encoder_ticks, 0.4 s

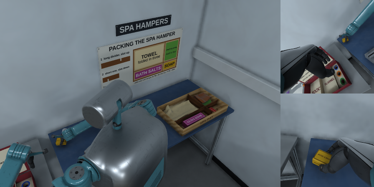R joints 63 5 -90 62 18 -73 134, 600 -44 44, 33 27 -90, 62 -78 0, 27, tips 15 17 124, 15 75 125, 6 43 68. L joints 97 82 -75 141 81 -72 41, 367 259 333, -1 0 -100, -93 36 1, 30, tips 15 -24 124, 21 -69 125, 4 -69 125. Torso joints 380. Base. Camera -373 486 1200, 43 -68 -60, -84 -55 2
2767,2109,1030,2753,2249,1217,3573,27,15,17,124,15,75,125,6,43,68,3154,2976,1190,3649,2964,1228,2517,30,15,-24,124,21,-69,125,4,-69,125,380,0,0,2048

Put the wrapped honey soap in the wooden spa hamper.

2822,2194,1055,2932,2294,1101,3565,13,16,27,122,16,64,123,6,43,64,3154,2975,1190,3650,2964,1227,2518,30,15,-23,124,21,-69,125,4,-69,125,381,0,0,2048
